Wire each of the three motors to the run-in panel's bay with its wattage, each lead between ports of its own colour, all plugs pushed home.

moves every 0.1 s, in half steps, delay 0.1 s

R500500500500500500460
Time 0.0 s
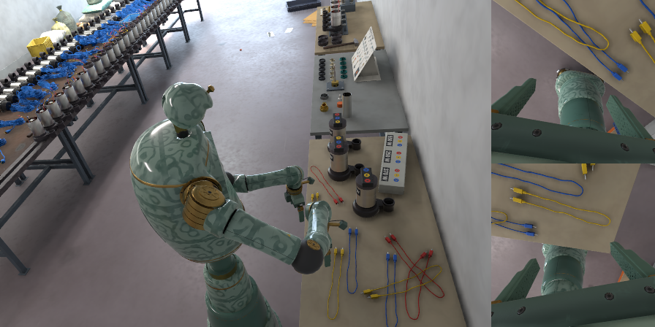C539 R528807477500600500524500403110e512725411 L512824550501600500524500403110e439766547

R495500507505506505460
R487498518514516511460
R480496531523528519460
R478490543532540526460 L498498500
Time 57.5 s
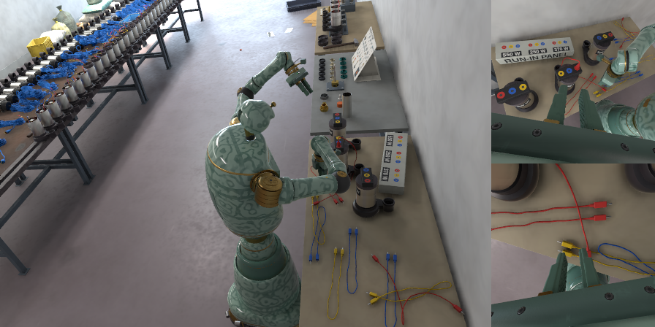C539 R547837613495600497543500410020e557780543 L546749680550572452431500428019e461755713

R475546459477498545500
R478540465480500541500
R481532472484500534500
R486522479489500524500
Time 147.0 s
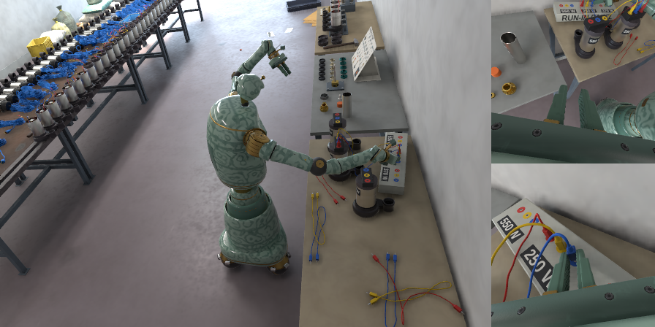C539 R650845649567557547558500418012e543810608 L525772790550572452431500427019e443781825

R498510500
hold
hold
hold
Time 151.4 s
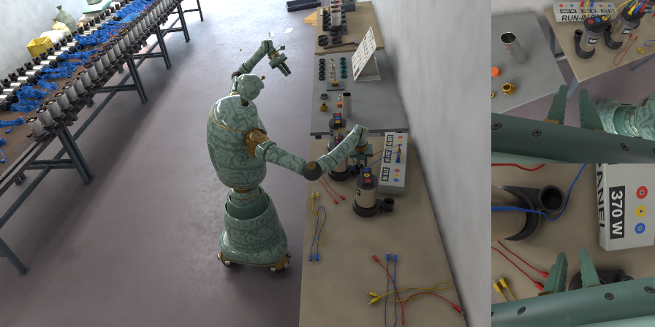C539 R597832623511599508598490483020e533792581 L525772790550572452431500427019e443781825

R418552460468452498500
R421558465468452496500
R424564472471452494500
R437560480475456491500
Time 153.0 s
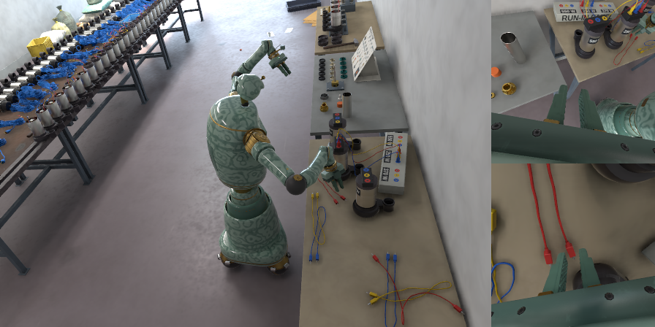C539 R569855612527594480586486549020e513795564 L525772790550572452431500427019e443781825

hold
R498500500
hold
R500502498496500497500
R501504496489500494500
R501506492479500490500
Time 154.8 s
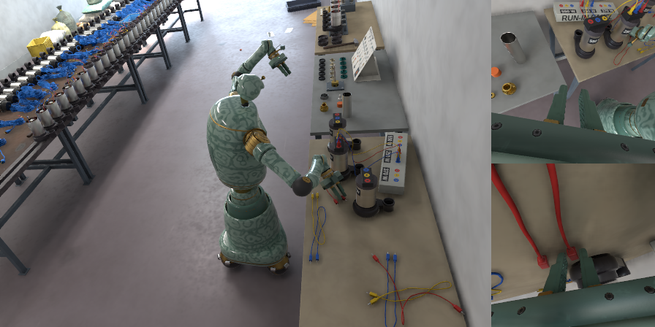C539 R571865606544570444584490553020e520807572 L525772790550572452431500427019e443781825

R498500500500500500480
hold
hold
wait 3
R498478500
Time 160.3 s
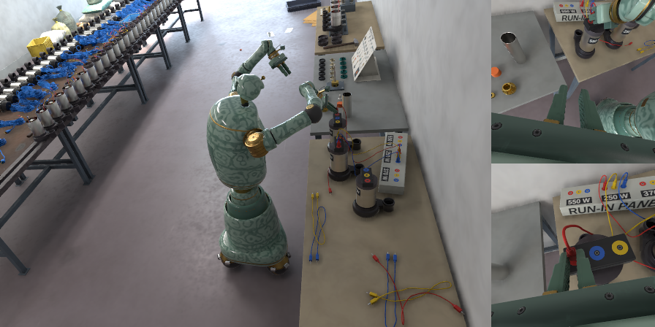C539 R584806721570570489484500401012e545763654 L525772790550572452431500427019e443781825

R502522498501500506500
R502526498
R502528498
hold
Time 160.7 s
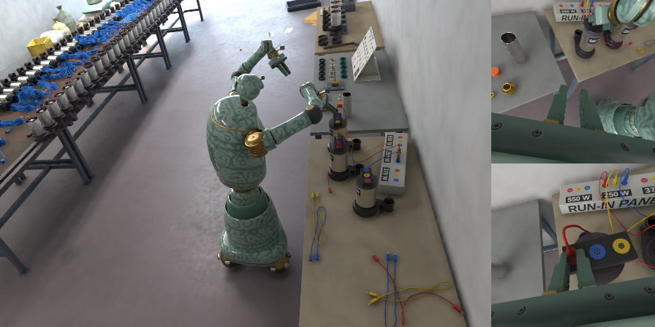C539 R584808720569571489484500401012e545765654 L524772790551572452431500427019e443781825

R502520498
R502514498
R500508500499500504500
R498502500500500502500
R498498500500500500500
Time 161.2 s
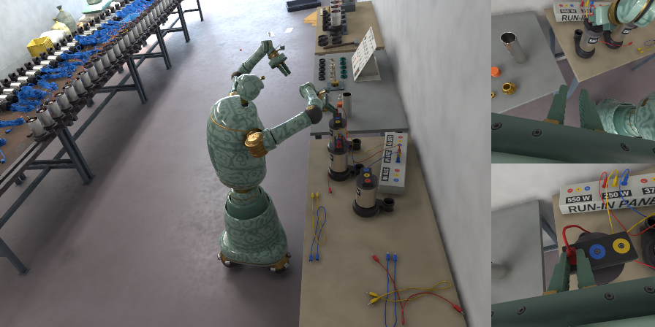C539 R584808721570571489484500401012e545764654 L525772790550572452431500427019e443781825

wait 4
R496496499
hold
hold
hold
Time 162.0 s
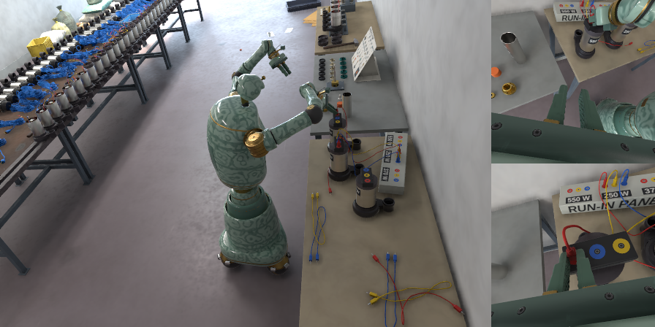C539 R584808720570571489484500401012e545764654 L525772790550572452431500427019e443781825

R496496499500500500510
R496496499500500500508
hold
hold
R489496502
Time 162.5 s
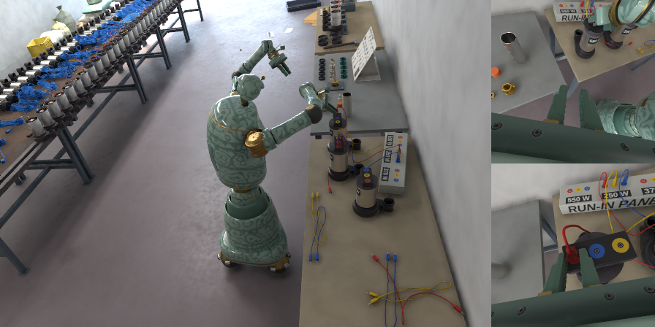C539 R583807720570571489484500401020e545764654 L525772790550572452431500427019e443781825

R471486505
R455468500500498500500
R447446488500494502500
R455444457499484508500e504462444
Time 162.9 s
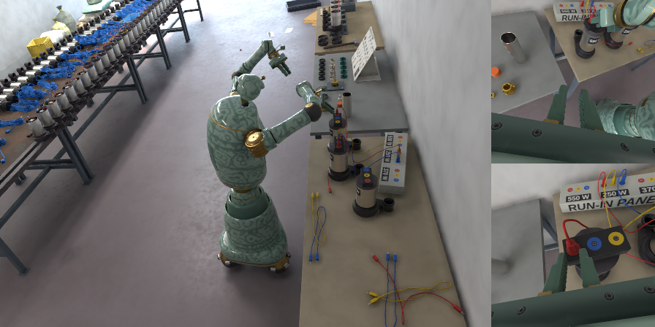C539 R578804721570571490485500401020e544760654 L525772790550572452431500427019e443781825

R464460418495468515500e521484390
R472478391492460521500e524508358
R474488379492458523500
R472494379490458522500
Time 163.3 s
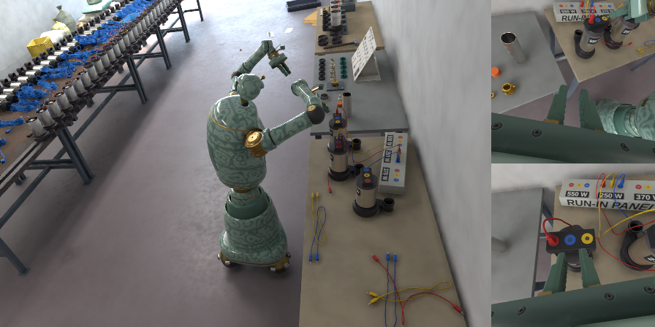C539 R569795703562578503510496401020e547757626 L525772790550572452431500427019e443781825

R468500378486458522500
R468506376484458519500e474538369
R470512376482460519500e464544375
R473520373480458521500e453546383
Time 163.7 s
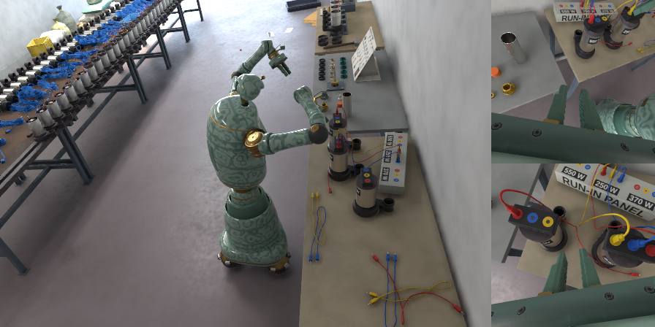C539 R563795680549586512538492408020e544763603 L525772790550572452431500427019e443781825

R476530376476458518500
R480542376475458516500
R486554379473456515500
R490568388471454513500
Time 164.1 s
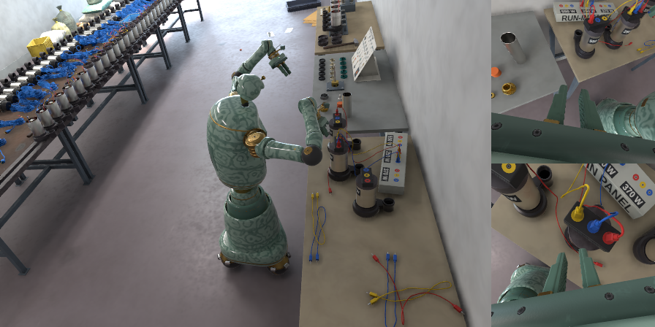C539 R558801654535593511565485426020e532773579 L525772790550572452431500427019e443781825

R496582400470454511500
R499592418470454509500
R502602437471452505500
R500610455471450501500
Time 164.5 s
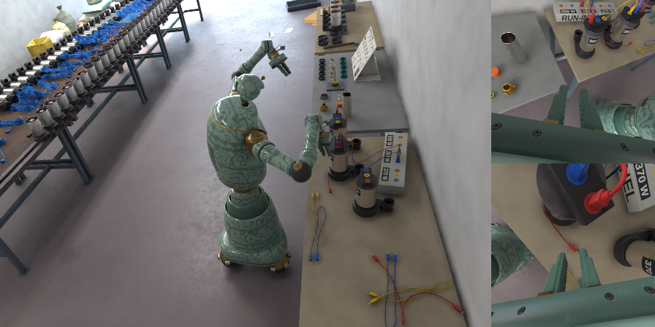C539 R557820632524597500589478461020e517784565 L525772790550572452431500427019e443781825

R499612473472450499500
R498606489474452497500
R496596501478458496500
R495576505483466495500
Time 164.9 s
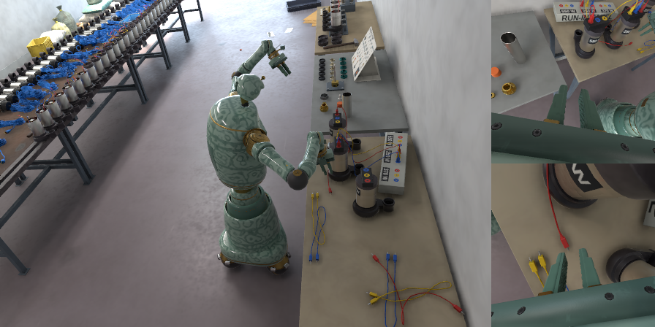C539 R557844627526596491596473500020e516792565 L525772790550572452431500427019e443781825

R495556505489474494500
R495534505494484497500
R498514502
hold
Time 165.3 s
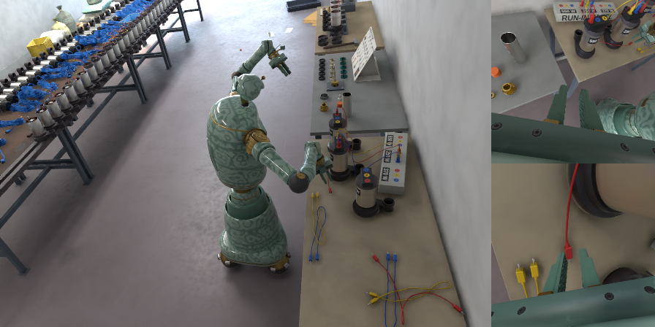C539 R556854628531594488594471517020e516795566 L525772790550572452431500427019e443781825

R500498500500500500500
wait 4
R500500500
hold
hold
R500500500
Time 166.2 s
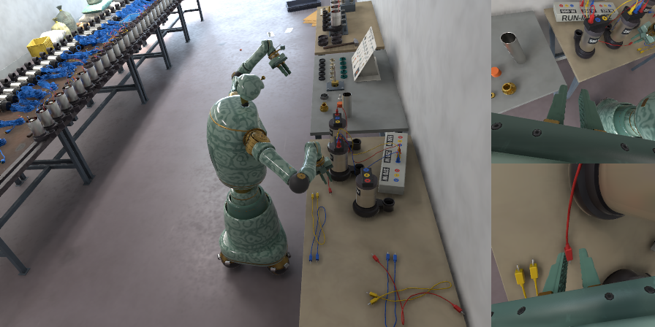C539 R556855628531594488594471518020e516796566 L525772790550572452431500427019e443781825

hold
R498500498498500500505
R499504496490502498500
R498506491480502496500
R498508489472502497500
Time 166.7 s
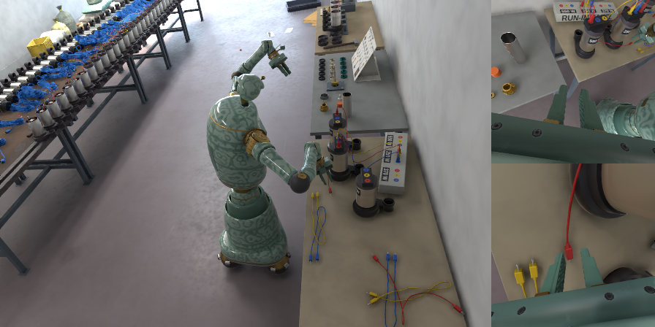C539 R556855627531593483594472519025e517796567 L525772790550572452431500427019e443781825

R496510487466502496500
R496508487466504496500
R498508487466504496500
R500514488470502496500
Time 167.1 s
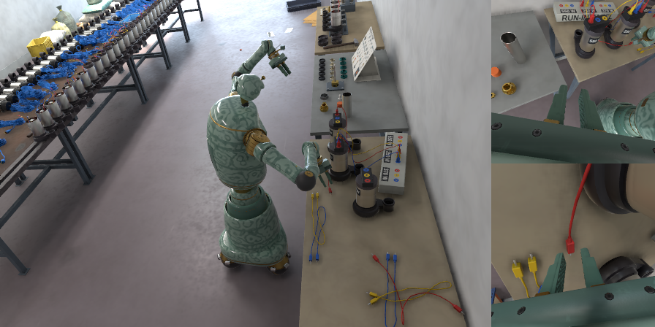C539 R556857625533586461594474523025e525801574 L525772790550572452431500427019e443781825

R502522488478500496500
R504524489488500498500
R504524489
R501514492
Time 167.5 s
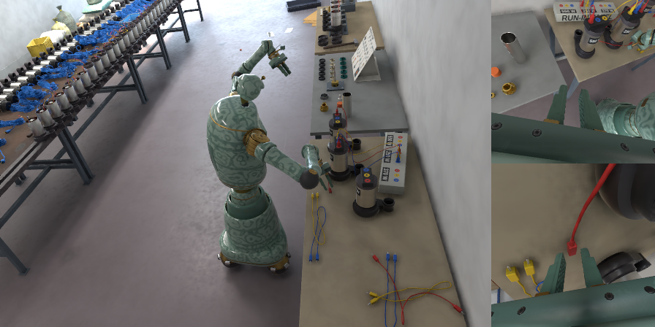C539 R557862622535579450593476526025e529804579 L525772790550572452431500427019e443781825

hold
hold
R500500500500500500475
hold
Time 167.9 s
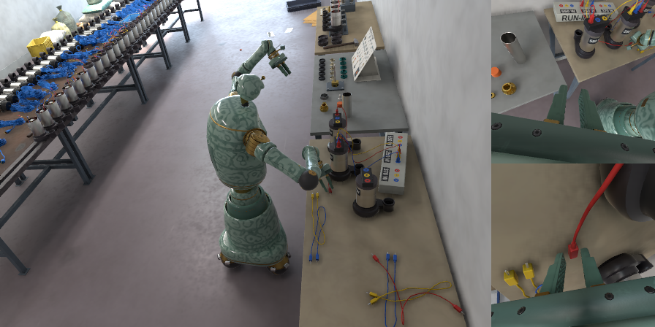C539 R557863622535579450593476526025e528805579 L525772790550572452431500427019e443781825

hold
R498500500
hold
hold
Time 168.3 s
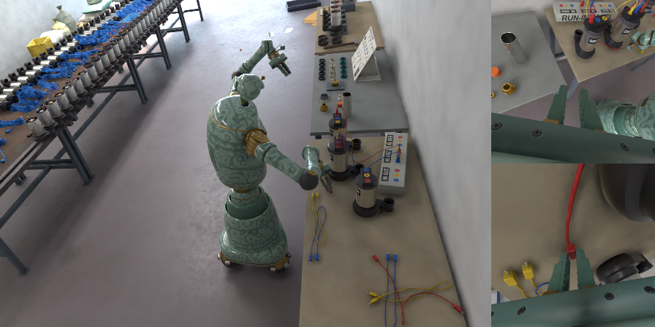C539 R557863622535579450593476526012e528805579 L525772790550572452431500427019e443781825

hold
R497486493510502502500
R496472487522504504500
R494456487532508504500
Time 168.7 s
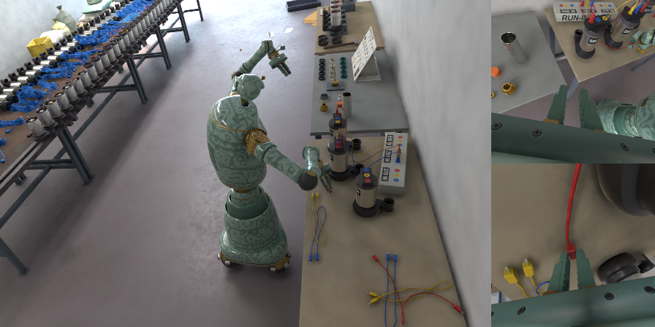C539 R557861621534582453594475524012e527804577 L525772790550572452431500427019e443781825

R490444490537512507500
R485432503543518510500
R481426517546524513500
R480426523548526515500
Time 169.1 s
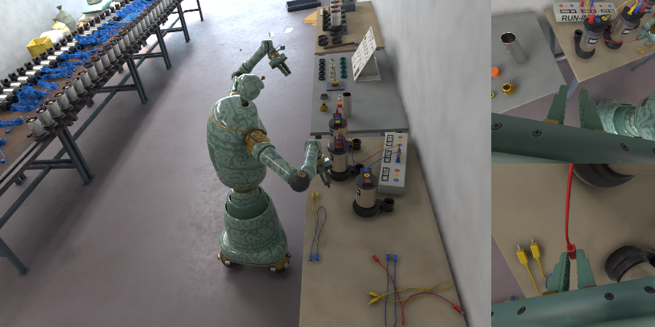C539 R554849620525594476597476506012e517794566 L525772790550572452431500427019e443781825

R479424527550526515500
R480422529551526512500
R483418536547524509500
R489414557542522506500
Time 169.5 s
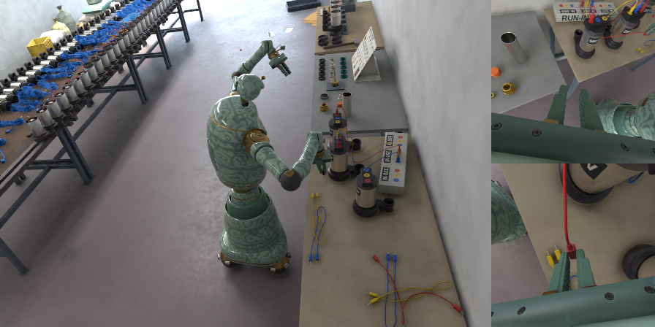C539 R550832626514599508597487481012e508785559 L525772790550572452431500427019e443781825

R497412581532520504500
R509418595520518502500
R515424603514516499500
R521428606511518496500
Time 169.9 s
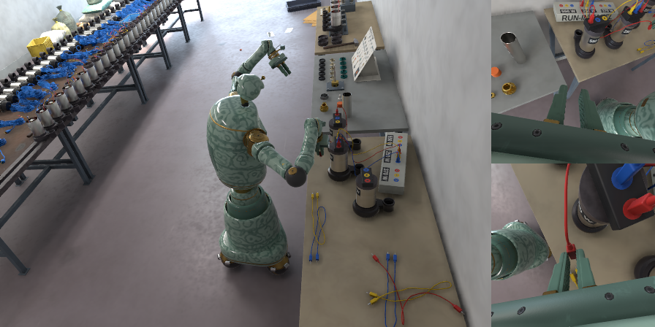C539 R550814643515596525594494465012e514783563 L525772790550572452431500427019e443781825

R530432603511522496500
R544440602515526495500
R557450598518530493500
R562462585516530491500
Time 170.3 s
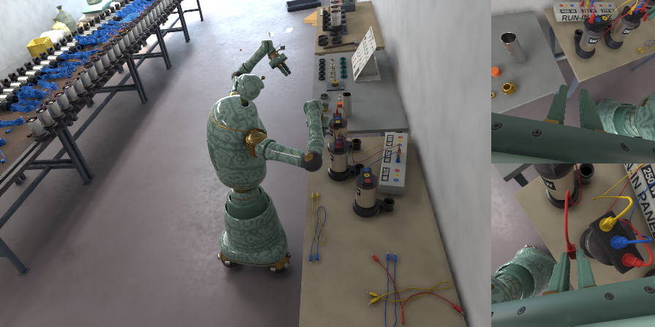C539 R558800666523592531586496449012e534779580 L525772790550572452431500427019e443781825

R561472568514530490500
R550482550512524492500
R537488533507516493500
R519494516505508495500
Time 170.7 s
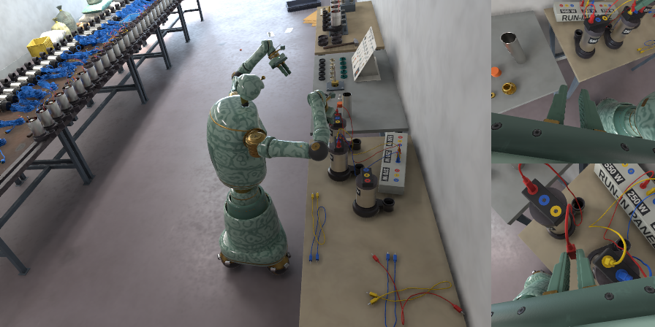C539 R570795680535588533574497432012e543775596 L525772790550572452431500427019e443781825

hold
R500500500
hold
hold
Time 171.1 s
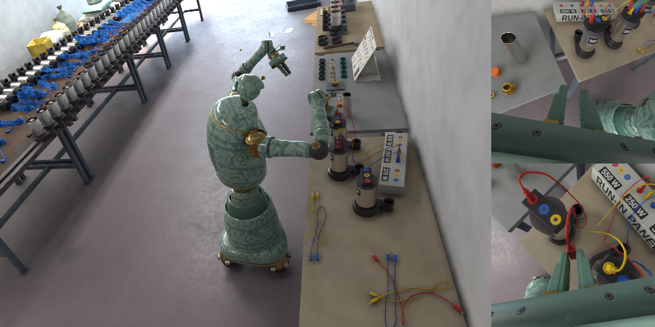C539 R571794681536587534573497431012e544776596 L525772790550572452431500427019e443781825

hold
B502497503
B506492509
B511485516
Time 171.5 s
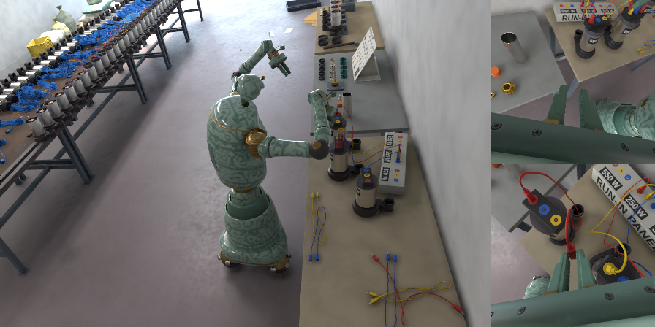C539 R572794681536587534574496432012e546776596 L524772790551572453432500426019e443781824

B515479523
B519474529
B522470533
B524467536
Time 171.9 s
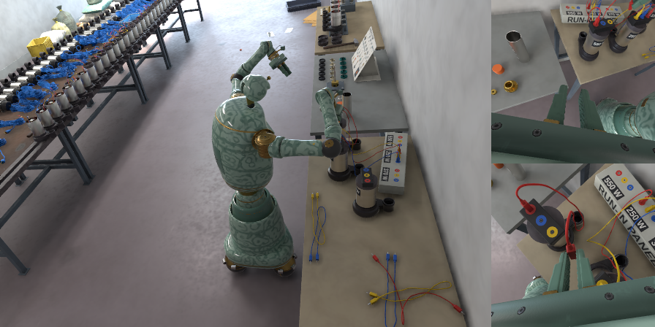C539 R581794684533587536578496438012e557776597 L526772789554572456437500422019e442781818

B525466536
B525467535
B523469534
B520473531
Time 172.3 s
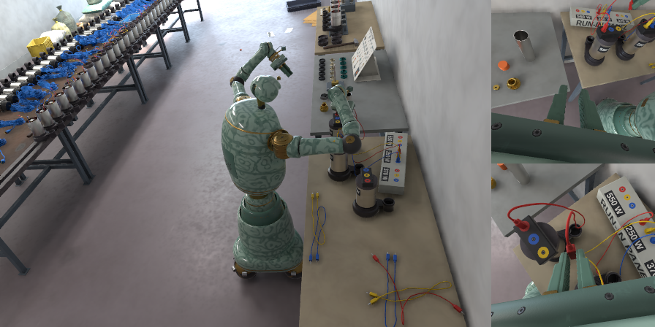C539 R596795689528587540585497447012e585776601 L528772787559572463447500415019e441781805

B517478525
B513483519
B508489512
hold
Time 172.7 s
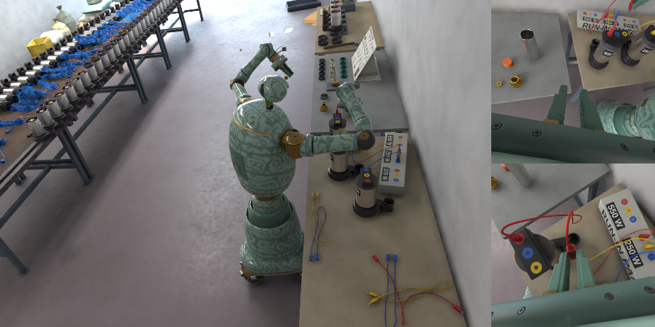C539 R603795693526587542588497453012e597776604 L530772786561572467452500412019e442781799

R496498499
hold
hold
hold
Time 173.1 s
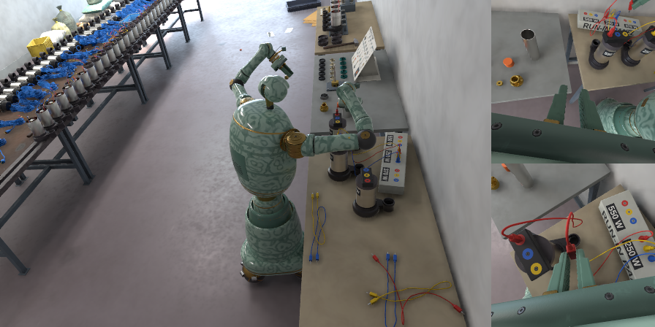C539 R602795693526587542588496453012e598776604 L529772787561572467453500412019e442781799

hold
hold
hold
hold
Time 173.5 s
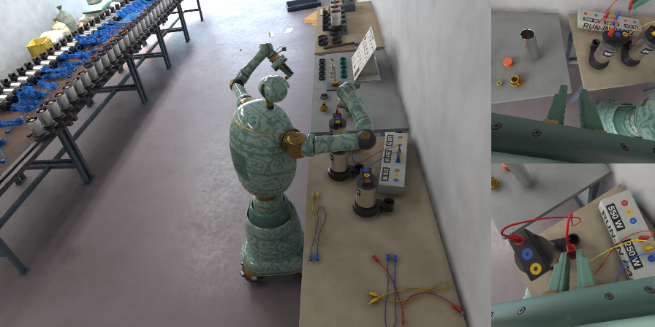C539 R602795693526587542588497453012e598776604 L529772786561572467453500412019e442781799

hold
hold
hold
hold
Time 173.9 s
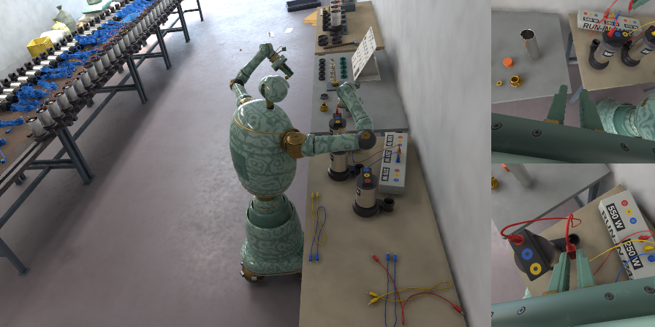C539 R603795693526587542588497453012e598776604 L529772786561572467453500412019e442781799

R516510503502506498500
R537524507505514497500
R559538509509524496500
R573546512511530494500
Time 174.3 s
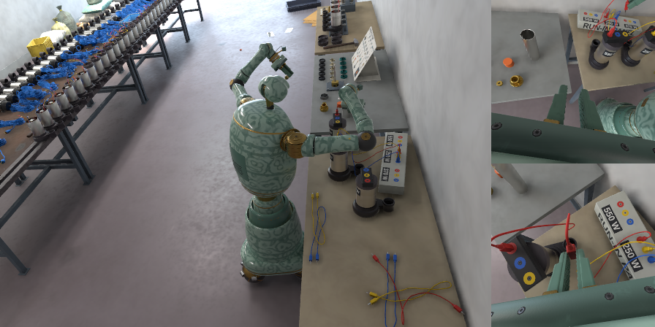C539 R610800694531585542583497444012e598780604 L529772786561572467453500412019e442781799

R587554516514534492500
R596562518514540488500
R602566519513542486500
R600564521513542484500
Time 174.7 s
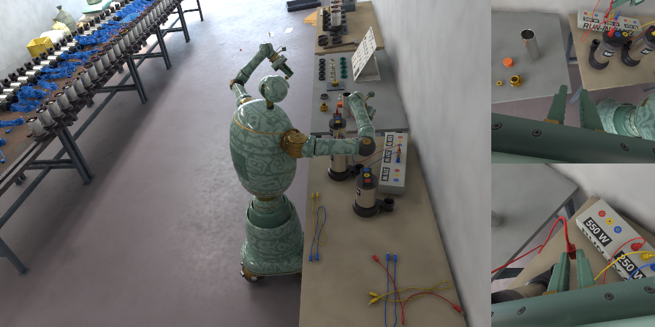C539 R627811698546580539567498426012e598787606 L529772786561572467453500412019e442781799

R601566517516538481500
R600566509517534477500
R602566501515528474500
R596564498513522474500
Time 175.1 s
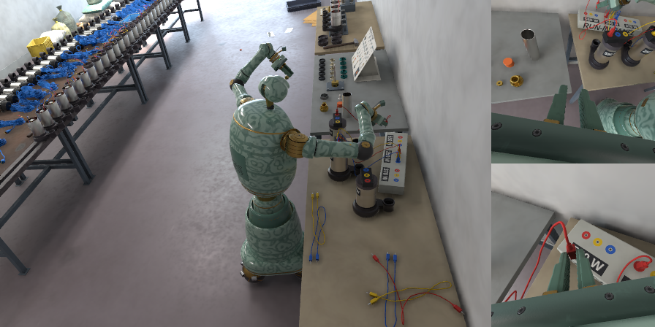C539 R649825701565569532544500410012e597798613 L529772786561572467453500412019e442781799

R583560501510516479500
R566550506506510487500
R547538509503504493500
R531526508
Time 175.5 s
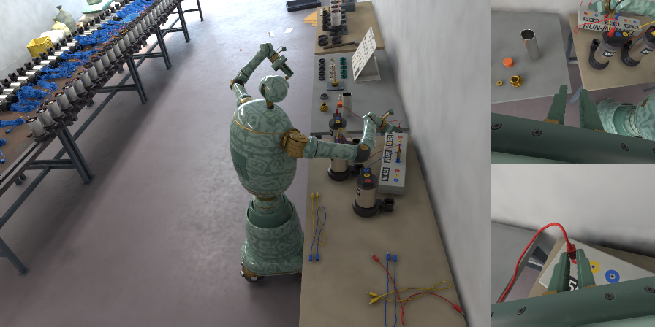C539 R666838701576558528534500406012e595806619 L529772787561572467453500412019e442781799

R517512505500500498500
hold
hold
hold
hold
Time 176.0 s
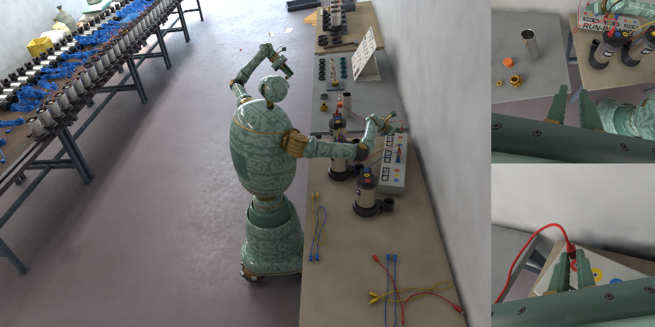C539 R669840703577557528535500406012e595807622 L529772786561572467453500412019e442781799

R496512499
R492522499
R494522501
R496516499
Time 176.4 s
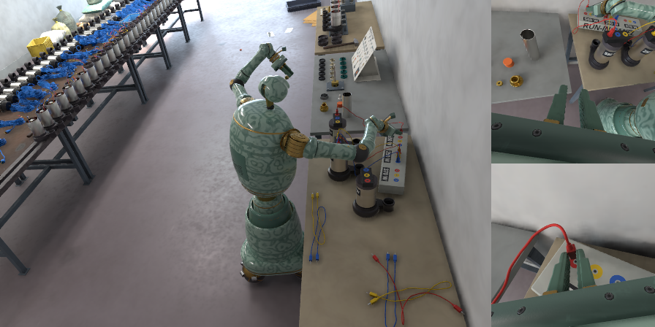C539 R668843703577557528535500406012e594808622 L529772786561572467453500412019e442781799

R498514500e500498500
R500510500
R500506498
hold
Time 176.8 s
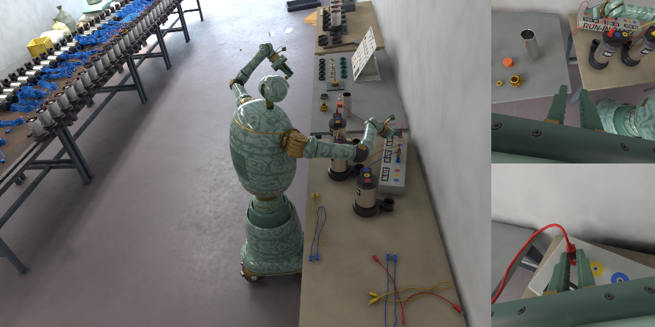C539 R668846703577557528535500406012e594809622 L529772786561572467453500412019e442781799

hold
hold
R500510500
R500516500499500504500
R500520500497500506500
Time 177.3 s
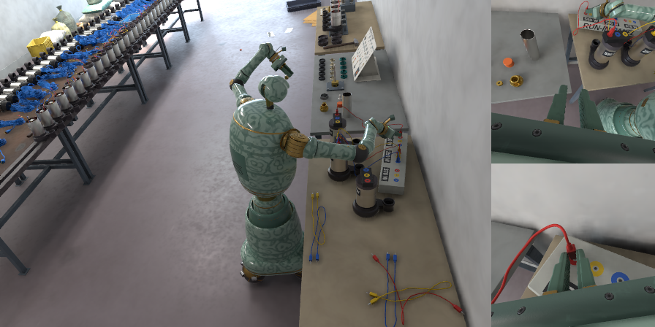C539 R668846703577557529535500406012e594809622 L529772786561572467453500412019e442781799

R502522500497500506500
R502526500497500507500
R502526500
R502522500
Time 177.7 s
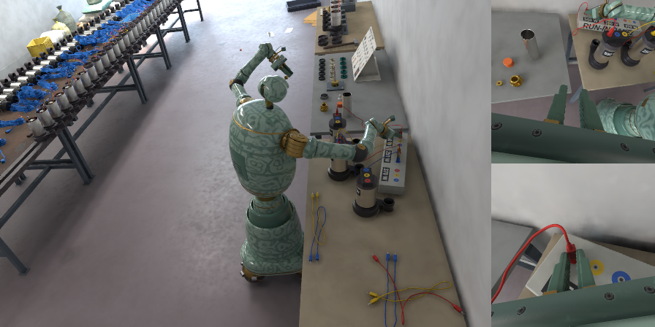C539 R668848703576558528535500406012e594809623 L529772786561572467453500412019e441781799

hold
R500514498500500502500
R498506498500500500500
R498502500500500500500
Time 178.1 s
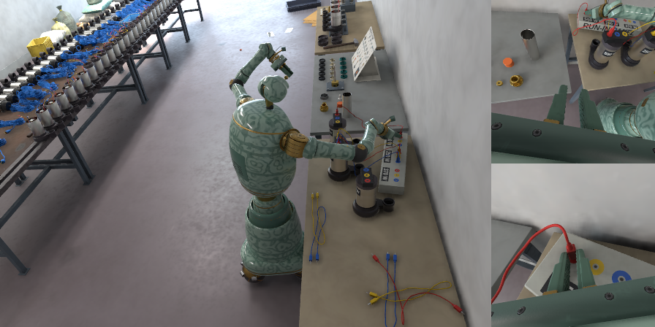C539 R668848703577558528534500406012e594809623 L529772786561572467453500412019e441781799

R498498500500500498500
hold
hold
hold
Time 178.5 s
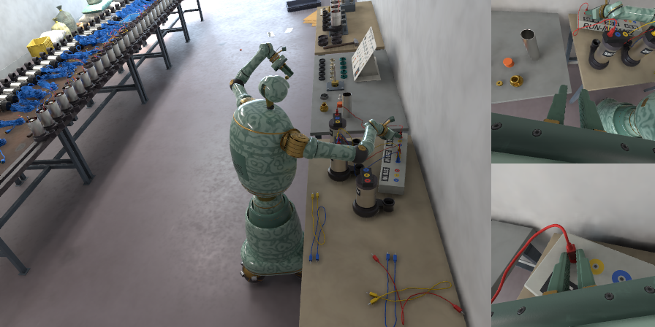C539 R668848703577557528534500406012e594810622 L529772787561572467453500412019e442781799

hold
hold
R498496498
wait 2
R496496497500500500510
R496496497500500500508
R496498497500500502500
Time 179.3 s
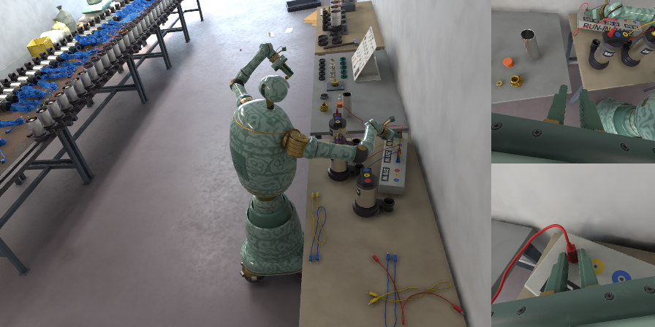C539 R668848703577557528535500406022e594810622 L529772787561572467453500412019e442781799

R487496495496500509500
R475486491492500519500
R466466486491500527500
R461446482488502532500
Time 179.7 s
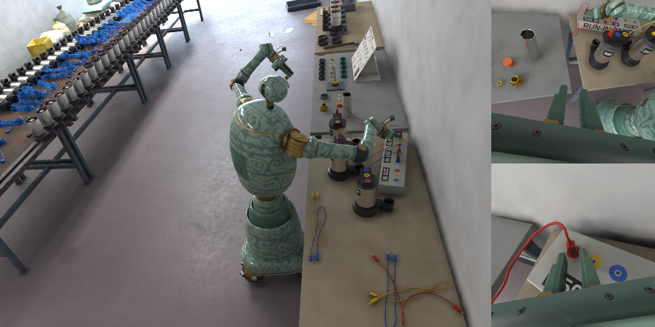C539 R665847701573563527535500406020e594808621 L529772787561572467453500412019e442781799

R459424480488504534500e516444503
R462410473487508536500e517434507
R471418448489520539500e514436503
R476434422490534541500
